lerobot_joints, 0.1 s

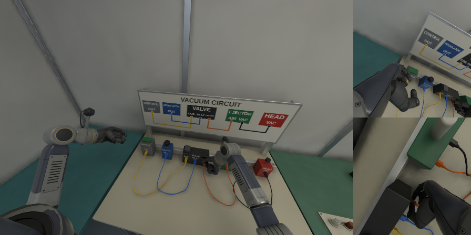R joints 13 38 -37 70 34 -87 119, 567 -48 45, 17 80 -58, 2 -59 -81, 2, tips 17 35 106, 19 59 108, 6 45 63, -10 43 56, -22 42 51. L joints 81 47 -47 104 73 -87 53, 471 339 274, 25 -78 -58, -83 -47 28, 15, tips 17 -26 106, 17 -68 108, 6 -43 74, -10 -40 66, -21 -39 60. Torso joints 623. Base. Camera 119 19 682, 80 17 -57, 21 -98 0
{"right_j1.pos": 13.2, "right_j2.pos": 38.3, "right_j3.pos": -36.8, "right_j4.pos": 70.0, "right_j5.pos": 34.5, "right_j6.pos": -86.9, "right_j7.pos": 118.7, "right_grip.pos": 2, "right_thumb_x.pos": 16.5, "right_thumb_y.pos": 35.5, "right_thumb_z.pos": 105.7, "right_index_x.pos": 18.9, "right_index_y.pos": 58.8, "right_index_z.pos": 108.0, "right_middle_x.pos": 6.3, "right_middle_y.pos": 45.4, "right_middle_z.pos": 62.8, "right_ring_x.pos": -9.8, "right_ring_y.pos": 43.0, "right_ring_z.pos": 55.9, "right_little_x.pos": -22.0, "right_little_y.pos": 41.5, "right_little_z.pos": 51.3, "left_j1.pos": 80.6, "left_j2.pos": 46.9, "left_j3.pos": -46.6, "left_j4.pos": 104.1, "left_j5.pos": 72.9, "left_j6.pos": -86.8, "left_j7.pos": 53.3, "left_grip.pos": 15, "left_thumb_x.pos": 16.8, "left_thumb_y.pos": -25.8, "left_thumb_z.pos": 106.3, "left_index_x.pos": 17.2, "left_index_y.pos": -67.9, "left_index_z.pos": 107.8, "left_middle_x.pos": 6.4, "left_middle_y.pos": -43.1, "left_middle_z.pos": 73.8, "left_ring_x.pos": -9.7, "left_ring_y.pos": -40.4, "left_ring_z.pos": 65.8, "left_little_x.pos": -20.9, "left_little_y.pos": -38.9, "left_little_z.pos": 59.9, "t1.pos": 622.8, "forward.pos": 0.0, "left.pos": 0.0, "turn_left.pos": 0.0}

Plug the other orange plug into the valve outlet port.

{"right_j1.pos": 13.5, "right_j2.pos": 37.7, "right_j3.pos": -37.0, "right_j4.pos": 71.1, "right_j5.pos": 34.2, "right_j6.pos": -87.3, "right_j7.pos": 118.7, "right_grip.pos": 0, "right_thumb_x.pos": 20.1, "right_thumb_y.pos": 54.0, "right_thumb_z.pos": 94.2, "right_index_x.pos": 22.2, "right_index_y.pos": 39.0, "right_index_z.pos": 94.8, "right_middle_x.pos": 6.3, "right_middle_y.pos": 45.4, "right_middle_z.pos": 62.8, "right_ring_x.pos": -9.9, "right_ring_y.pos": 42.3, "right_ring_z.pos": 56.1, "right_little_x.pos": -21.4, "right_little_y.pos": 40.8, "right_little_z.pos": 51.3, "left_j1.pos": 80.9, "left_j2.pos": 46.8, "left_j3.pos": -46.5, "left_j4.pos": 104.4, "left_j5.pos": 73.0, "left_j6.pos": -87.0, "left_j7.pos": 53.3, "left_grip.pos": 16, "left_thumb_x.pos": 16.7, "left_thumb_y.pos": -25.8, "left_thumb_z.pos": 106.3, "left_index_x.pos": 17.1, "left_index_y.pos": -67.9, "left_index_z.pos": 107.8, "left_middle_x.pos": 6.4, "left_middle_y.pos": -43.2, "left_middle_z.pos": 73.2, "left_ring_x.pos": -9.8, "left_ring_y.pos": -40.4, "left_ring_z.pos": 65.8, "left_little_x.pos": -20.6, "left_little_y.pos": -38.9, "left_little_z.pos": 60.0, "t1.pos": 622.8, "forward.pos": 0.1, "left.pos": 0.0, "turn_left.pos": 0.0}
